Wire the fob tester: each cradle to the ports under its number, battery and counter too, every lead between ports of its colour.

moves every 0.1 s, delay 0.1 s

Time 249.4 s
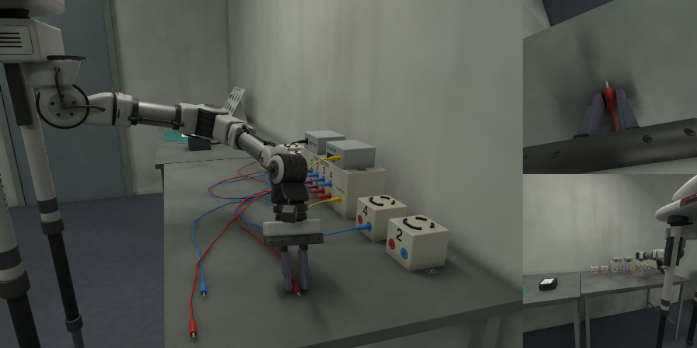C517 R514606398504590457401499488013e464538499

hold
hold
hold
R499496500500499500500e501494501
R499489500
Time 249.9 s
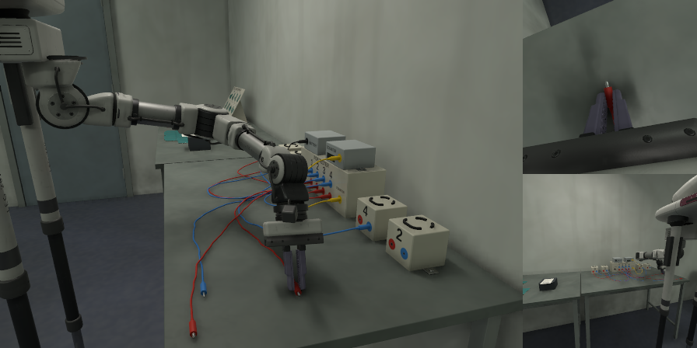C517 R514606398504590457401499488011e464538499

R501479500500498500500
R501471500500496500500
R502465503500493500500e500479506
R503463506500491500500e500476506
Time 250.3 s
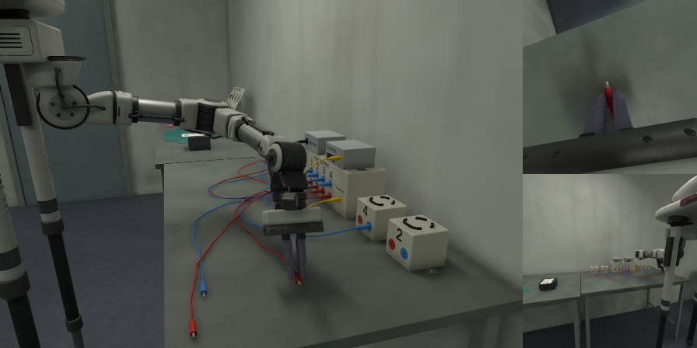C517 R514596398507590458401499483011e464531501

R506469513500488500500e497479510
R510477520500484500500e494482514
R514486528500479500500
R516492533500476500500
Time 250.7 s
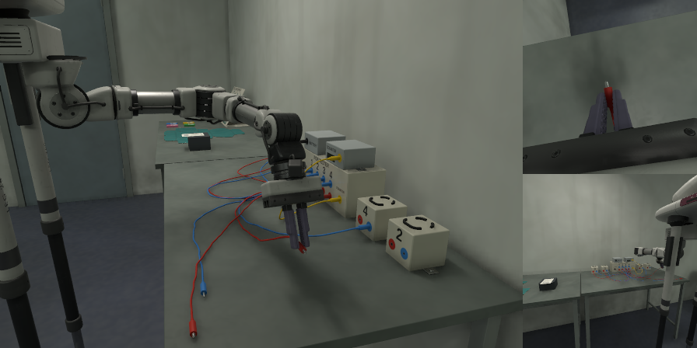C517 R518584405515591460407499463011e462523507

R517495536500475500500
R518496538501474500500e489488517
R518496538501474500500e491486513
R518497538500474500500e492489511
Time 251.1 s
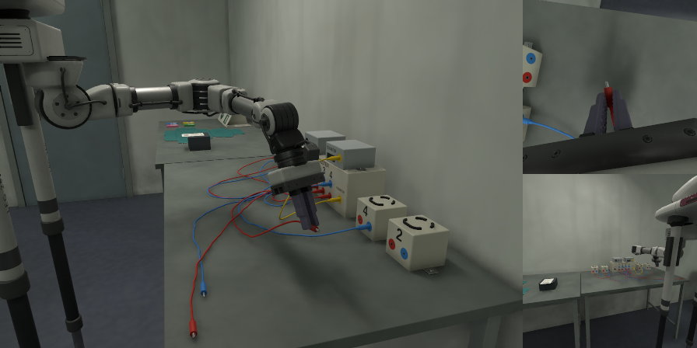C517 R525582421529591469428500431011e457518514

R518499538500474500500
R517502539500474500500
R517504538500474500500
R517504538501474500500e496496505
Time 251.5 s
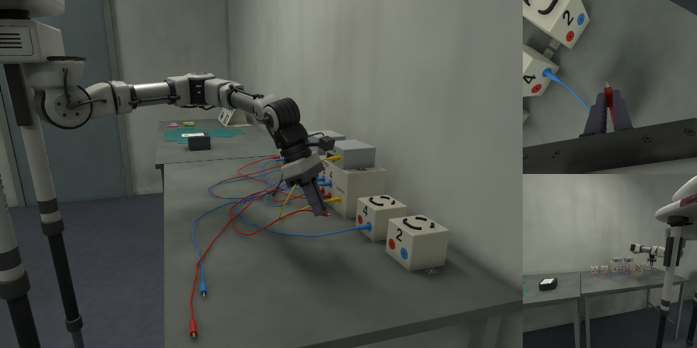C517 R532582435537591481455499411011e455517517

R517504537501474500500e498495502
R517505537500475500500e499498501
R516510533500477500500e501504499
R516513528500480500500e504505495
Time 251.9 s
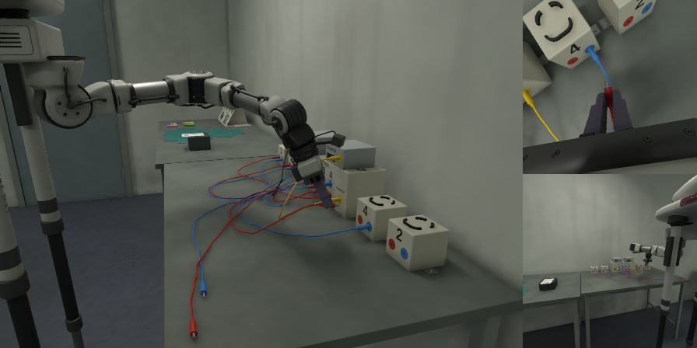C517 R541584453542591498496500400011e454516518

R516520519501484500500
R516524513501487500500
R514524508500490499500
R511523504500493499500
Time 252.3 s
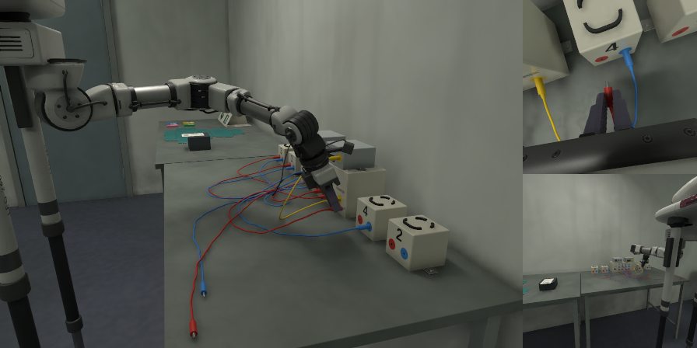C517 R547593461541591508519501402011e457522514

R508517502500496500500
R505511501500498500500
R502506501
hold
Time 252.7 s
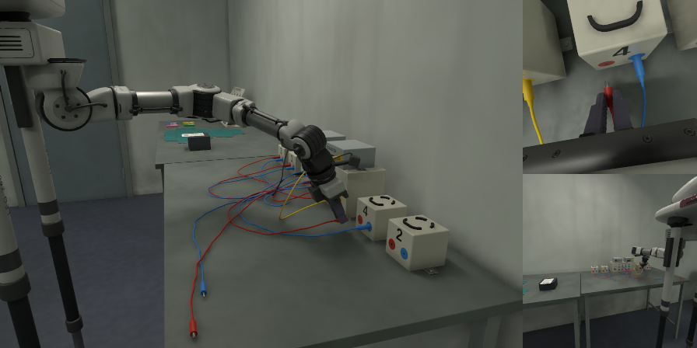C517 R551600462541591511524500403011e459525512

R500500500
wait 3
R503499500500499500500
R506499500
R510500499
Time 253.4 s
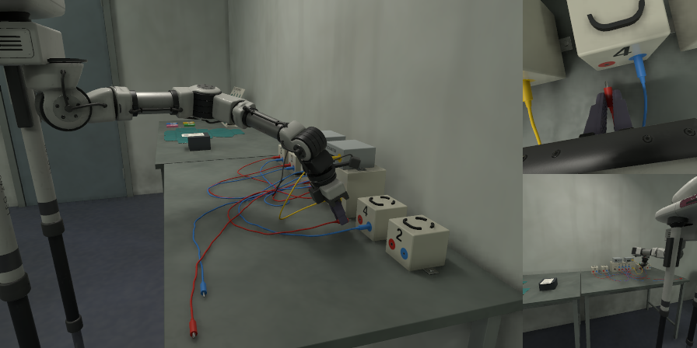C517 R551600462541591511525500403011e459526511

R512500499
R511499501
R509499502
R508500502
